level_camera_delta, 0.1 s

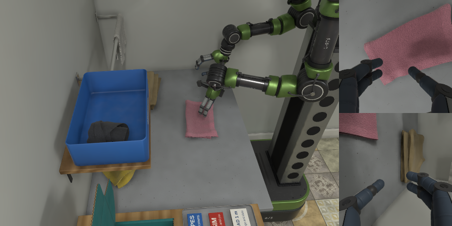R 137 860 1238, -80 60 -5, -60 -80 -2, 40, tips 0 -29 146, 12 28 146, -12 28 147. L 142 902 977, -26 96 -5, 49 18 85, 46, tips 0 32 146, 12 -31 147, -12 -31 147. Base. Camera 1001, -2 68 73, 100 3 0

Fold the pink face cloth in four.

R496498505501501503501t500500500i500500500m500500500 L487510516507478493501t500500500i500500500m500500500 B500500500
